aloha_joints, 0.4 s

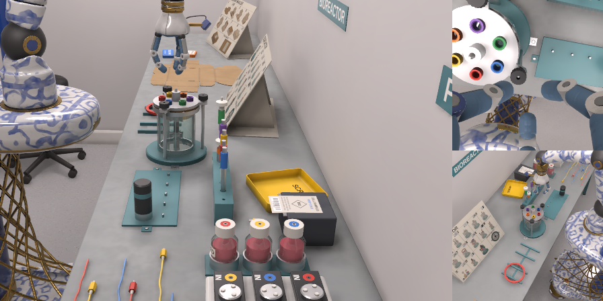R joints -48 14 -45 111 10 60 101, 445 54 296, -1 -2 -100, -21 -98 2, 31, tips 0 -24 146, 21 12 147, -20 12 146. Torso joints 578. Base. Camera 702 -1297 668, -7 91 -41, 100 9 3
[-0.838, 0.239, -0.785, 1.937, 0.177, 1.048, 1.757, 0.22, 0.000, -0.024, 0.146, 0.021, 0.012, 0.147, -0.020, 0.012, 0.146, 0.578, 0.000, 0.000, 0.000]

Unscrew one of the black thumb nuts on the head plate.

[-1.002, 0.324, -0.955, 2.087, 0.326, 0.904, 2.531, 0.22, 0.000, -0.024, 0.146, 0.020, 0.012, 0.146, -0.021, 0.012, 0.146, 0.578, 0.000, 0.000, 0.000]
